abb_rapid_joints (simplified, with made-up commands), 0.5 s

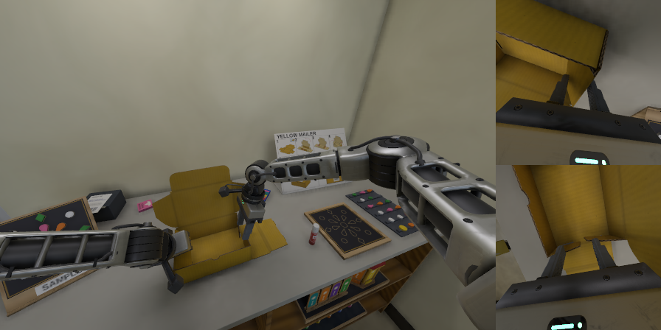R joints 93 36 -111 88 -77 61 -43, 490 -138 854, 0 23 -97, 100 -1 0, 52. L joints 91 27 -118 106 46 -55 104, 495 63 830, 53 -13 -84, -3 98 -17, 36. Torso joints 386. Base. Camera 124 -29 1288, 84 -29 -46, -32 -95 0
T_ROB_R: MoveAbsJ [93.4,36.3,-110.9,87.5,-76.5,61.3,-43.5], v10, fine, tool0;
T_ROB_R: g_MoveTo 51.7;
T_ROB_L: MoveAbsJ [91.1,26.6,-118.0,105.6,45.7,-55.0,104.5], v10, fine, tool0;
T_ROB_L: g_MoveTo 35.8;
Set_torso [385.9];
Set_base [0.0,0.0,0.0];

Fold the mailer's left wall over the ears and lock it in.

T_ROB_R: MoveAbsJ [92.2,35.4,-112.5,86.6,-77.3,59.4,-43.5], v20, fine, tool0;
T_ROB_R: g_MoveTo 52.7;
T_ROB_L: MoveAbsJ [90.7,19.0,-123.8,103.1,40.5,-66.0,107.2], v80, fine, tool0;
T_ROB_L: g_MoveTo 16.4;
Set_torso [387.9];
Set_base [0.0,-0.1,0.0];
